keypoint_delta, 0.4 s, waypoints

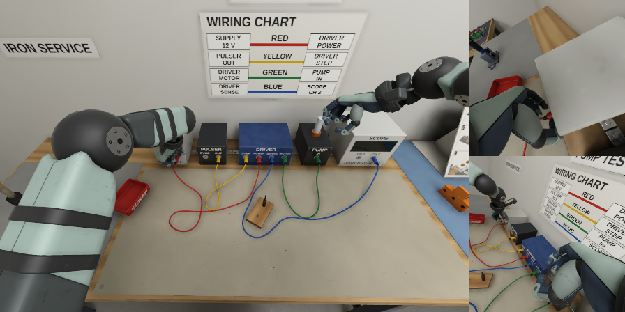R 240 312 403, -40 90 -18, -42 0 91, 11, tips 14 22 90, 14 57 92, 6 36 62, -9 33 55. L -205 513 497, 27 90 35, 90 -37 24, 13, tips 15 -21 91, 14 -57 92, 5 -36 62, -8 -34 55. Base. Head 0 45. Camera 568, 0 71 70, 100 0 0

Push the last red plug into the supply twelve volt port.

R500500499501499497498499505t500500501m500501499r500500500 L492471487507505478512499492t500499500i500500500m500500500r500500500 B500500500
